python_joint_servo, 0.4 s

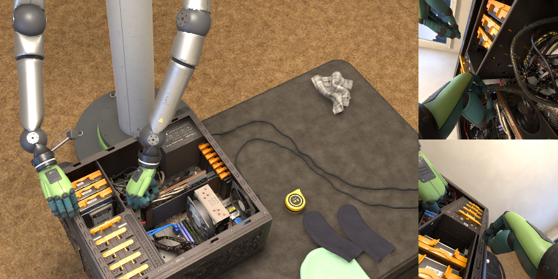R joints 36 6 -21 30 102 -23 -93, 704 -129 678, 37 24 -90, 78 44 44, 0, tips 11 46 121, 22 48 125, 3 54 126, -13 51 122, -27 53 110. L joints 57 -2 -133 27 47 -11 27, 653 74 613, 32 39 -86, -58 80 14, 6, tips 20 -31 107, 18 -60 108, 6 -45 63, -10 -43 56, -22 -42 51. Camera 1532 135 2211, -57 6 -82, 3 100 5
right.servo_j([0.628, 0.106, -0.364, 0.519, 1.782, -0.398, -1.629])
right.gripper.move(0.000)
right.move_thumb(0.011, 0.046, 0.121)
right.move_index(0.022, 0.048, 0.125)
right.move_middle(0.003, 0.054, 0.126)
right.move_ring(-0.013, 0.051, 0.122)
right.move_little(-0.027, 0.053, 0.110)
left.servo_j([1.000, -0.039, -2.318, 0.466, 0.828, -0.197, 0.468])
left.gripper.move(0.006)
left.move_thumb(0.020, -0.031, 0.107)
left.move_index(0.018, -0.060, 0.108)
left.move_middle(0.006, -0.045, 0.063)
left.move_ring(-0.010, -0.043, 0.056)
left.move_little(-0.022, -0.042, 0.051)

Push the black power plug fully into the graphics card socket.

right.servo_j([0.629, 0.105, -0.363, 0.516, 1.783, -0.398, -1.631])
right.move_thumb(0.012, 0.046, 0.121)
right.move_middle(0.004, 0.051, 0.125)
right.move_little(-0.027, 0.053, 0.109)
left.servo_j([0.979, 0.014, -2.173, 0.493, 0.749, -0.160, 0.380])
left.gripper.move(0.000)
left.move_thumb(0.020, -0.051, 0.095)
left.move_index(0.022, -0.041, 0.096)
left.move_ring(-0.010, -0.044, 0.055)
left.move_little(-0.021, -0.042, 0.051)
